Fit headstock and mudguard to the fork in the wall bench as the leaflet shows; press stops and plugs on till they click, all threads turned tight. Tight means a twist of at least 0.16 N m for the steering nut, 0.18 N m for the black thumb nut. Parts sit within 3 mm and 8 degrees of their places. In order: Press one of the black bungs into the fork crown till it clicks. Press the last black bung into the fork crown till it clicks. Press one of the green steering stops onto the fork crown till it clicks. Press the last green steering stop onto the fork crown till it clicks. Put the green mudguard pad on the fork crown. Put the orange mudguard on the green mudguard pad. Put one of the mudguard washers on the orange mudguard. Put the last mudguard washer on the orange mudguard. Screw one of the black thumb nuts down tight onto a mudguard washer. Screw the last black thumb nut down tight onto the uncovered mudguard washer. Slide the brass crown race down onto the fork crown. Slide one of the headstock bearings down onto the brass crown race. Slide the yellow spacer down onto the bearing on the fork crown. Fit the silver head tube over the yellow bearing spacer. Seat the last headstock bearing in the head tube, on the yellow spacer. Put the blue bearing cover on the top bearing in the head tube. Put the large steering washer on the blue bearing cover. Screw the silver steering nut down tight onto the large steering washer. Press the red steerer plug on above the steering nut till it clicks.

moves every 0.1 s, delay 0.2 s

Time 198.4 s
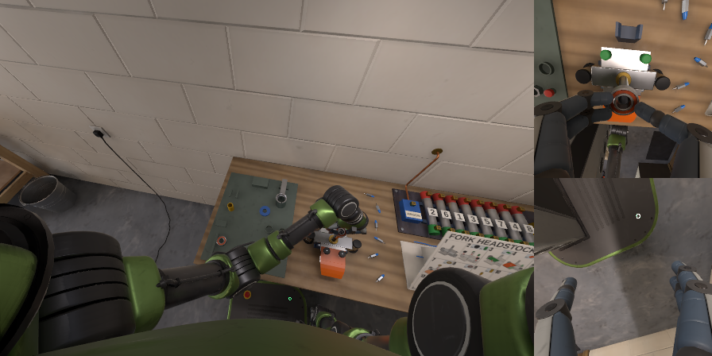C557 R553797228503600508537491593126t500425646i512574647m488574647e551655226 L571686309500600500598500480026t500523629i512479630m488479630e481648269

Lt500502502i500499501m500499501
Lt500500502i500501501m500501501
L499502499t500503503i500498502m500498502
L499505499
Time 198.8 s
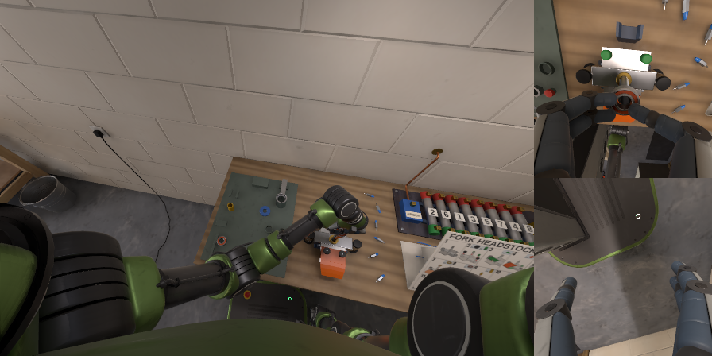C557 R553797228503600508537491593126t500425646i512574647m488574647e551655226 L571686309500600500598500480014t500515626i512484629m488484629e481648269

L499513499m500499501
L499522499t500502501
L498532499
L498539499
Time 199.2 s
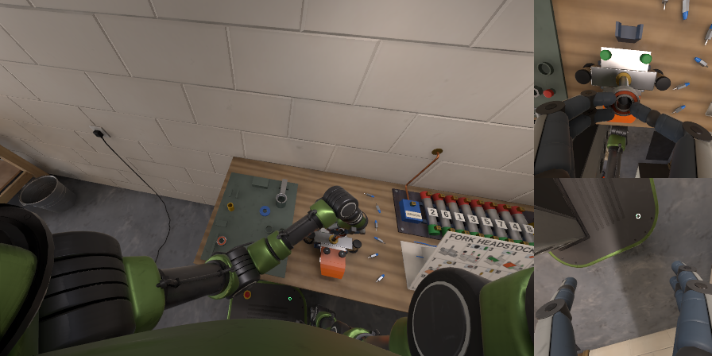C557 R553797228503600508537491593126t500425646i512574647m488574647e551655226 L571686309500600500598500480017t500517628i512483630m488483630e481648269

L497546499t500503503
L497549499t500501502m500500501
L497551499t500499501i500502500m500502500
L496550500
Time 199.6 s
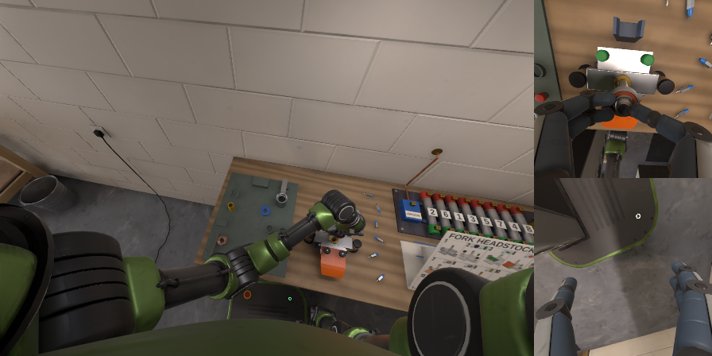C557 R554797229504600508537491593126t500425646i512574647m488574647e552656227 L572693310501600501598499480017t500517627i512483629m488483629e481649269

L496541499t500499501
L495524499t500499501i500501501m500501501
L495518499
L495523499t500498501i500501501m500501501
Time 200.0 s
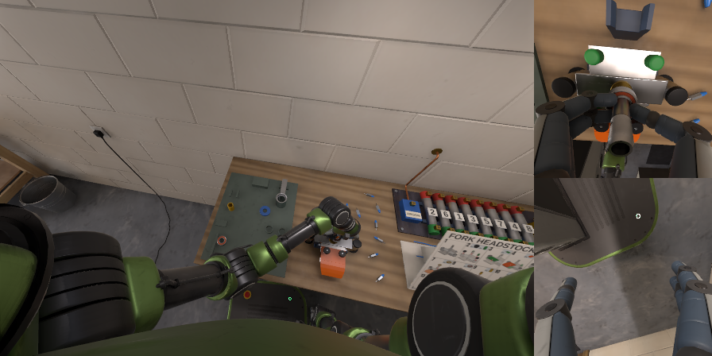C557 R554797229503600508537491593126t500425646i512574647m488574647e551656227 L572704310501600501598499480013t500515625i512485627m488485627e481649269

L495530499
L495532499
L495528499
L495522499
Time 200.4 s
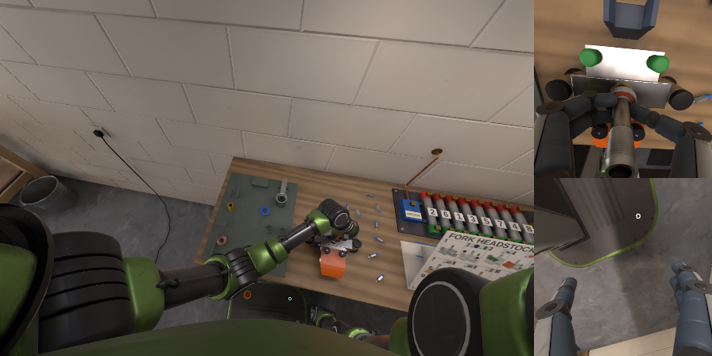C557 R554797229503600508537491593126t500425646i512574647m488574647e552656227 L572707310501600501598499480013t500515625i512485627m488485627e481649269

L495513499
L495503499
L495498499
L495498499
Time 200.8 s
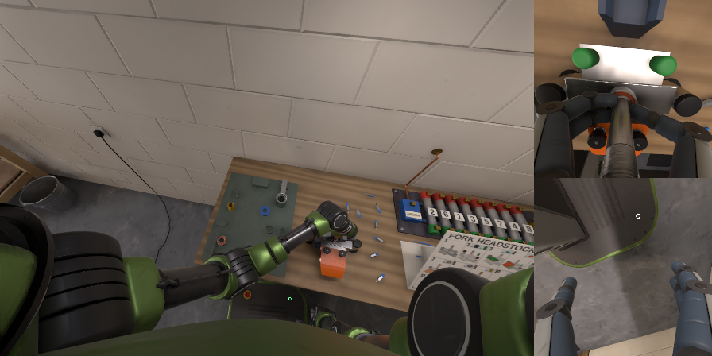C557 R554797229503600508537491593126t500425646i512574647m488574647e552656227 L573710310501600501598499480013t500515625i512485627m488485627e481649269

Lt500497500i500502500m500502500
Lt500498501i500500501m500500501
Lt500502502i500497502m500497502
hold
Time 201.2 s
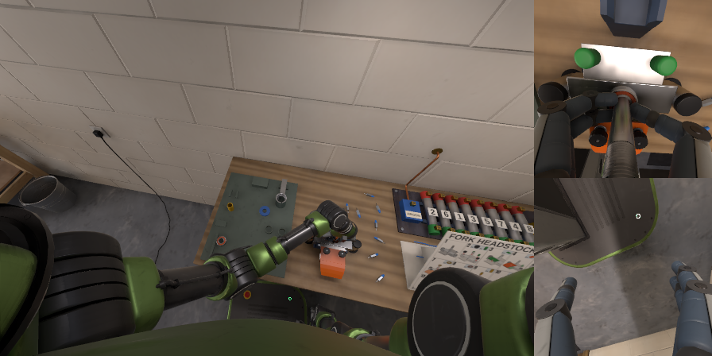C557 R553797228503600508537491593126t500425646i512574647m488574647e551655226 L571710309500600500598500480013t500515627i512485628m488486628e479649268

hold
L497500500t500510501i500491501m500491501
L498498500t500515501i500489500m500489500
L498491500t500516501i500490500m500490500
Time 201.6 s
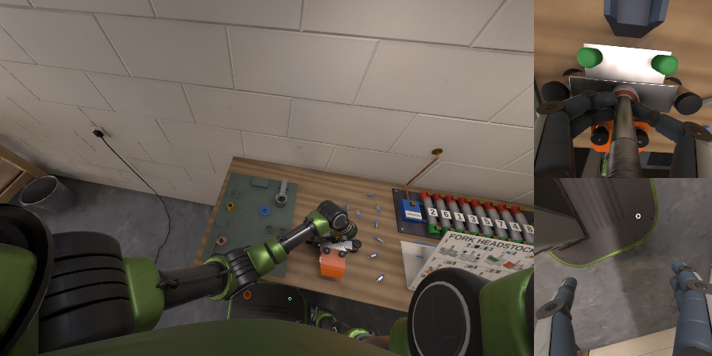C557 R553797228503600508537491593126t500425646i512574647m488574647e551655226 L571709309500600500598500480018t500518628i512483630m488483630e480649268

L499482499t500513501m500494500
L500466499t500502500
L498452499t500497500
L493442502t500495500
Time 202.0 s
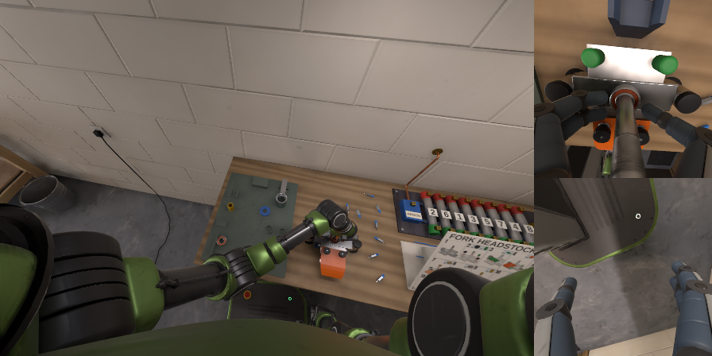C557 R553797228503600508537491593126t500425646i512574647m488574647e551655226 L571707309500600500598500480043t500533629i512473630m488473630e480649268

L483439505500499500500
L466449511t500498500
L450463516
L438479521500499501500
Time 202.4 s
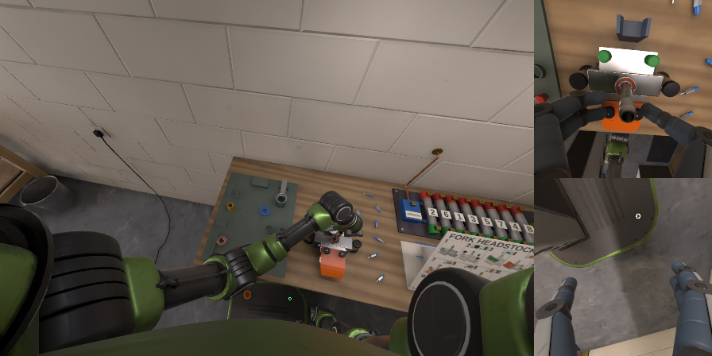C557 R553797228503600508537491593126t500425646i512574647m488574647e551655226 L570692310500600500598500480041t500530630i512472630m488472630e479649268

L432490523500498501500
L430498524
L429503523
L429507524500499501500
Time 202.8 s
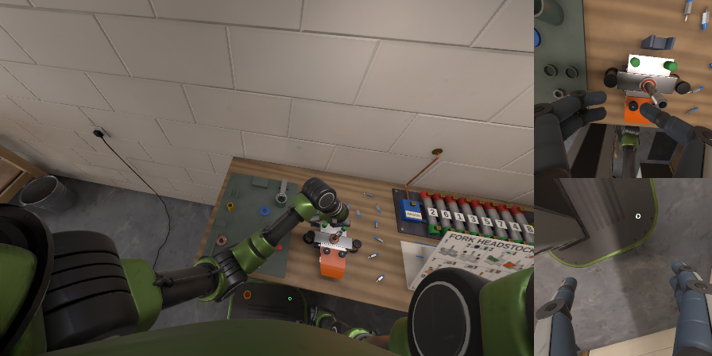C557 R553797228503600508537491593126t500425646i512574647m488574647e551655226 L556683314500600500598500481040t500529630i512472630m488472630e471652267

L430509523500499501500
L430511524500498501500
L431512523
L431514523
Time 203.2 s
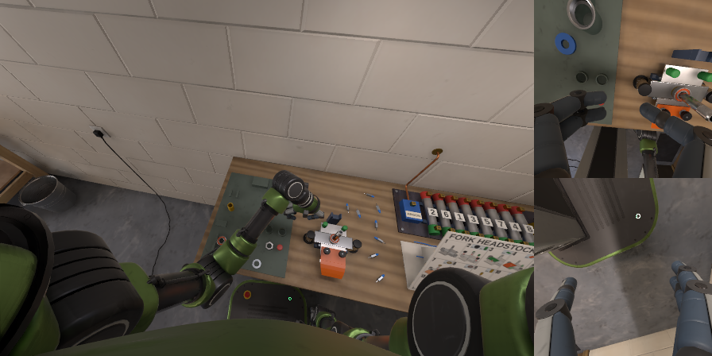C557 R553797228503600508537491593126t500425646i512574647m488574647e551655226 L532684323500600500598500483040t500529630i512472630m488472630e461655264

L431515523500499500500
L431517524500498500500
L431518524
L432519523
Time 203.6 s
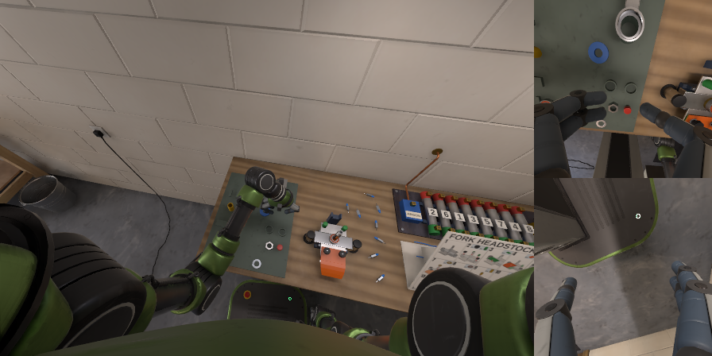C557 R553797228503600508537491593126t500425646i512574647m488574647e551655226 L514688329500600500599500484040t500529630i512472630m488472630e454656260

L433520523500499501500
L433521522500499501500
L433523523501498501500
L434525523
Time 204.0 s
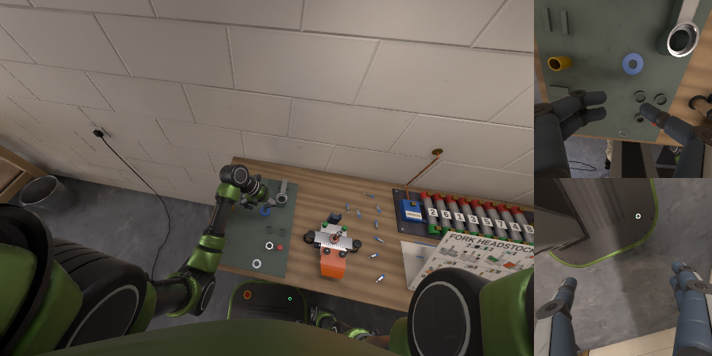C557 R554797228503600508537491593126t500425646i512574647m488574647e551655226 L493693337501600500599499485040t500529630i512472630m488472630e451656259

L436527522
L446527518500499501500
L457526514500499501500
L473523508
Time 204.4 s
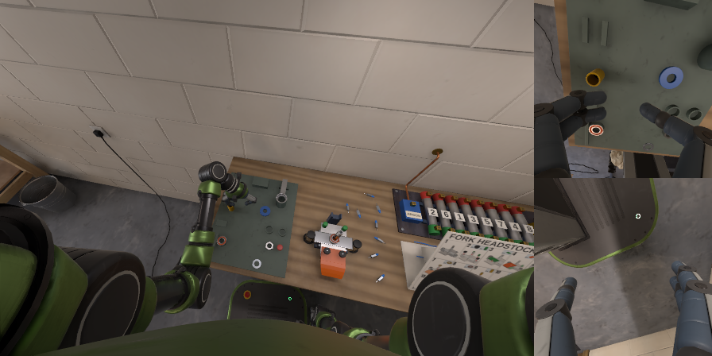C557 R554797228503600508537491593126t500425646i512574647m488574647e552655226 L470702345500600500599500487040t500529630i512472630m488472630e449656262

L486518504
L495513500
L499508499
hold
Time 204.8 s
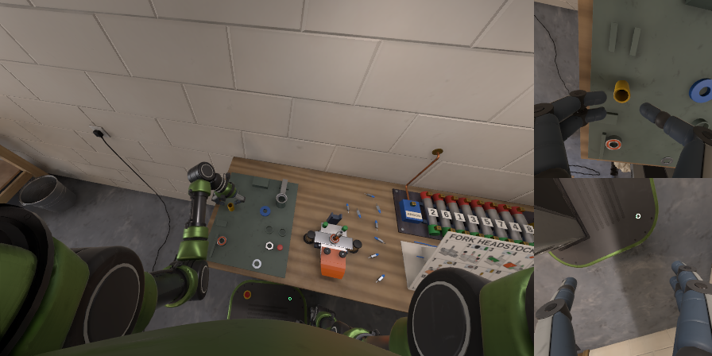C557 R554797228503600508537491593126t500425646i512574647m488574647e552655226 L460709349500600500599500488040t500529630i512472630m488472630e447655265

L500502499
hold
hold
hold
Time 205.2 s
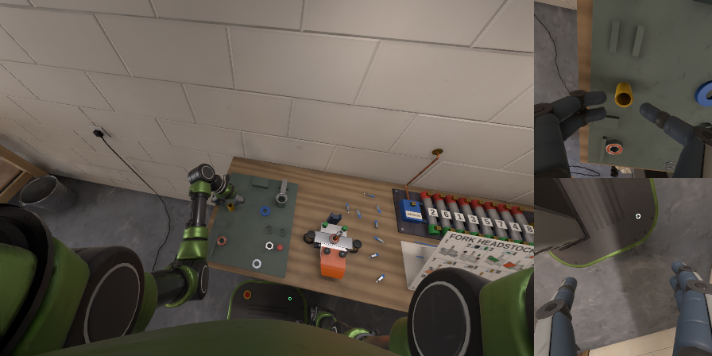C557 R554797228503600508537491593126t500425646i512574647m488574647e552655226 L459711349500600500599500488040t500529630i512472630m488472630e447655265

hold
hold
L501499499
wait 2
L501506498
L501513497500499499500
L501520497
L501521498
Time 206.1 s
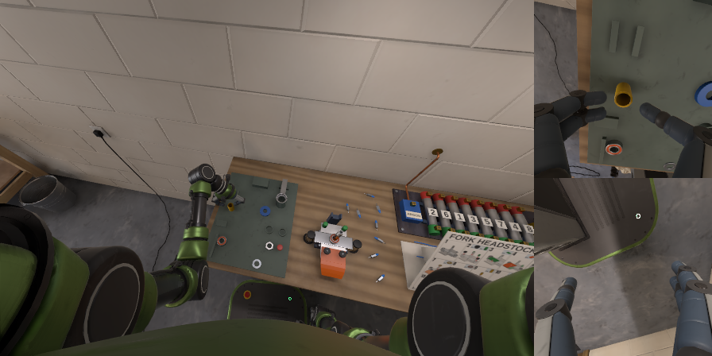C557 R554797228503600508537491593126t500425646i512574647m488574647e552655226 L459712349499600500599501488040t500529630i512472630m488472630e447655265

L500517498
L500512499
hold
hold
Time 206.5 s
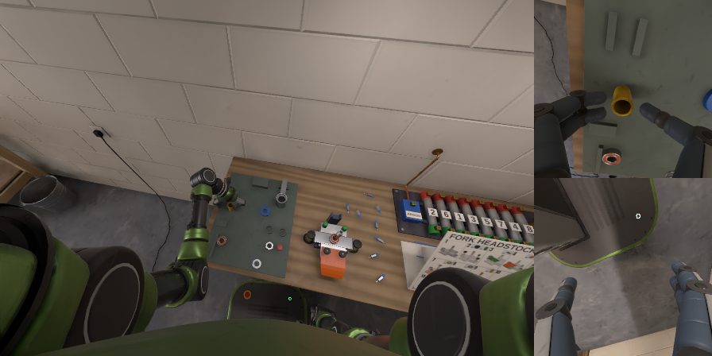C557 R554797228503600508537491593126t500425646i512574647m488574647e552655226 L460717348500600500599500489040t500529630i512472630m488472630e447655264

hold
hold
Lt500496500i500504500m500504500
Lt500495500i500505500m500505500
Lt500495500
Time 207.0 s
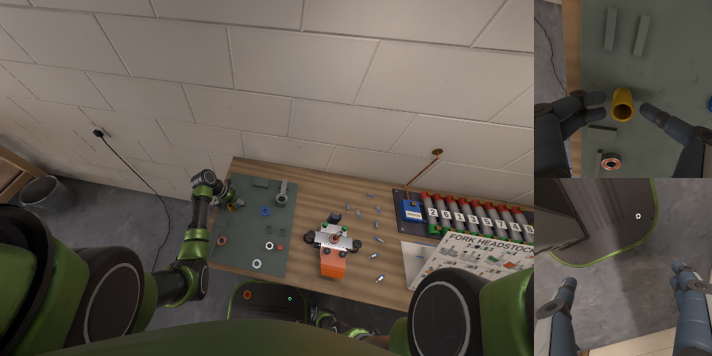C557 R554797228503600508537491593126t500425646i512574647m488574647e552655226 L460719348500600500599500489040t500529630i512472630m488472630e447655264

Lt500495500i500505500m500505500
Lt500495500i500505500m500505500
Lt500495500i500505500m500505500
Lt500495500i500505500m500505500
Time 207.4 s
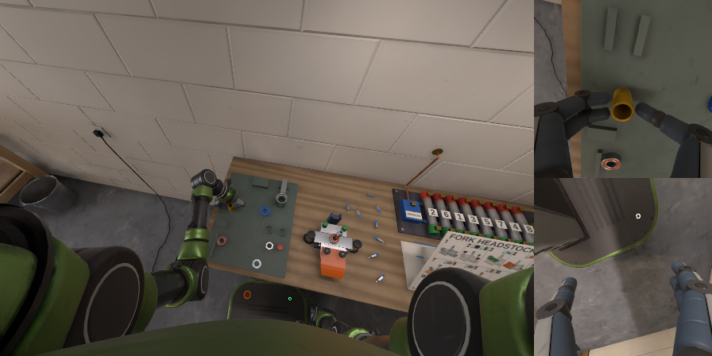C557 R554797228503600508537491593126t500425646i512574647m488574647e552655226 L460719348500600500599500489028t500523629i512478630m488478630e447655264

Lt500495500i500505500m500505500
Lt500500499i500500501m500505500
Lt500499499i500501500m500501500
Lt500497498i500502499m500501499
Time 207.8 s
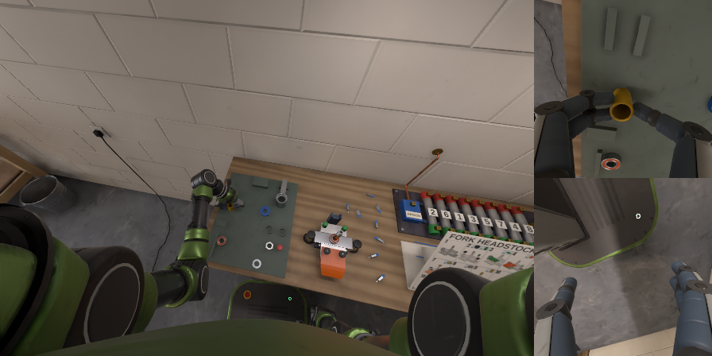C557 R554797228503600508537491593126t500425646i512574647m488574647e552655226 L460719348500600500599500489020t500519630i512482631m488483631e447655264

Lt500494497i500503498m500501498
L500499499t500495498
L500495499
L502489498m500503499
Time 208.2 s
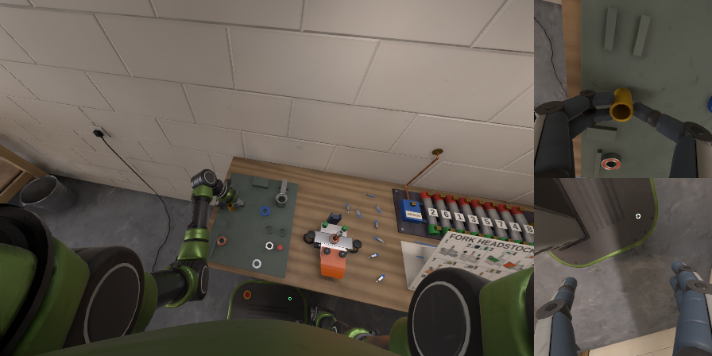C557 R554797228503600508537491593126t500425646i512574647m488574647e552655226 L460719348500600500599500489019t500518629i512482631m488483630e447655264

L511481495i500504498
L523475491500501500500
L539471486
L551468482500502501500
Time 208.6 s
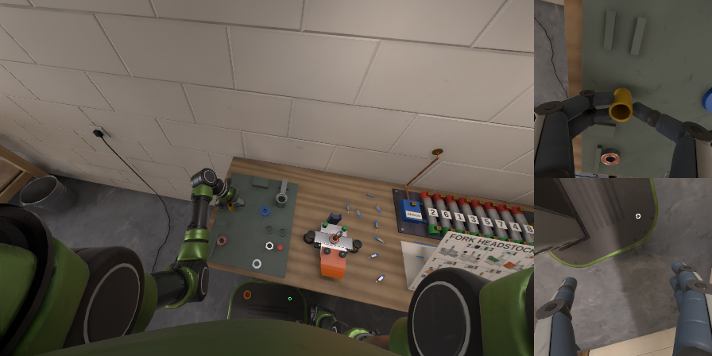C557 R554797228503600508537491593126t500425646i512574647m488574647e552655226 L461716348500600500599500489019t500518629i512482631m488483630e447656264

L559468478t500496498m500504498
L562469476t500495498i500505498
L564470476501501500500
L565472476501501500500
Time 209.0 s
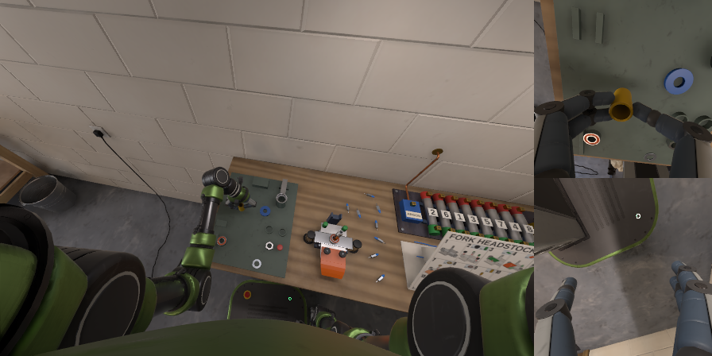C557 R554797228503600508537491593126t500425646i512574647m488574647e552655226 L476707343499600500599501487019t500518629i512482631m488483630e449656260

L566473476501502500500
L566474476
L566474476
L566474475500501500500
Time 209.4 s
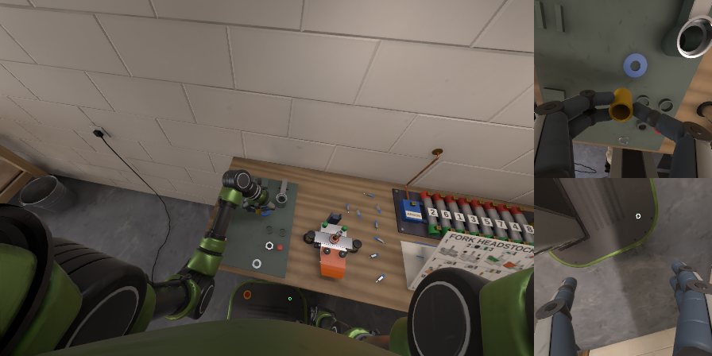C557 R554797228503600508537491593126t500425646i512574647m488574647e552655226 L493700337498600501599502486019t500518629i512482631m488483630e451656257

L566475475500502500500
L567475475
L567476475
L567477475500501499500
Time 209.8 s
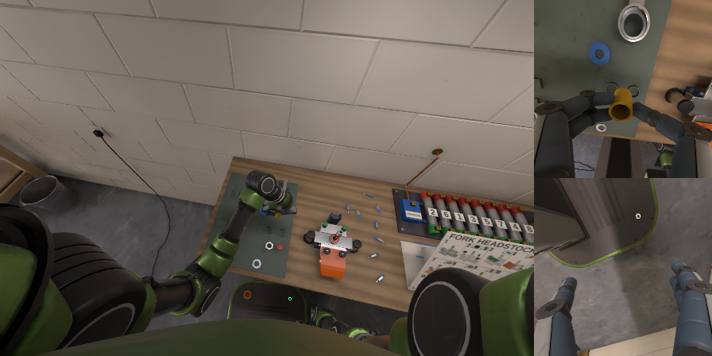C557 R554797228503600508537491593126t500425646i512574647m488574647e551655226 L516691329497600501599503484019t500518629i512482631m488483630e454656259

L567478475500502500500
L567478475
L567479475
L567480475501501500500
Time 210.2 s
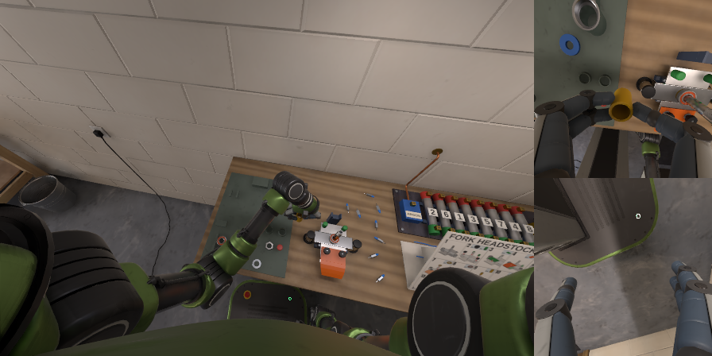C557 R553797228503600508537491593126t500425646i512574647m488574647e551655226 L536684321497600501598503483019t500518629i512482631m488483630e462654264

L568482475
L567485475501502500500
L559491478
L548497481
